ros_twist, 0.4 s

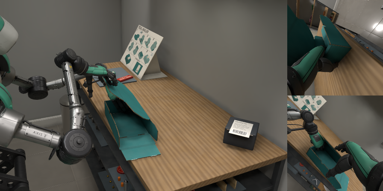R 504 20 977, 24 7 -97, 93 26 25, 93, tips 15 -8 124, 21 98 127, 4 102 125, -13 102 121, -28 102 104. L 631 140 800, 45 -2 -89, 10 99 3, 5, tips 15 -46 123, 21 -65 124, 4 -66 124, -12 -66 121, -27 -66 109. Base. Camera 216 -1054 1452, 37 83 -42, 91 -40 1

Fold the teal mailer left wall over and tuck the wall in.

right_twist: {linear: {x: -0.001, y: -0.001, z: -0.001}, angular: {x: 0.00, y: 0.00, z: 0.00}}
right_gripper: {position: 0.094}
right_thumb: {thumb_x: 0.000, thumb_y: 0.000, thumb_z: 0.000}
right_index: {index_x: -0.001, index_y: 0.009, index_z: -0.003}
right_middle: {middle_x: 0.000, middle_y: 0.000, middle_z: 0.000}
right_ring: {ring_x: 0.000, ring_y: 0.000, ring_z: 0.000}
right_little: {little_x: 0.000, little_y: 0.000, little_z: 0.000}
left_twist: {linear: {x: 0.001, y: -0.005, z: 0.005}, angular: {x: -0.55, y: -0.14, z: 0.02}}
left_gripper: {position: 0.000}
left_thumb: {thumb_x: 0.000, thumb_y: 0.000, thumb_z: 0.000}
left_index: {index_x: 0.000, index_y: 0.000, index_z: 0.000}
left_middle: {middle_x: 0.000, middle_y: 0.000, middle_z: 0.000}
left_ring: {ring_x: 0.000, ring_y: 0.000, ring_z: 0.000}
left_little: {little_x: 0.000, little_y: 0.000, little_z: 0.000}
cmd_vel: {linear: {x: 0.000, y: 0.000}, angular: {z: 0.000}}
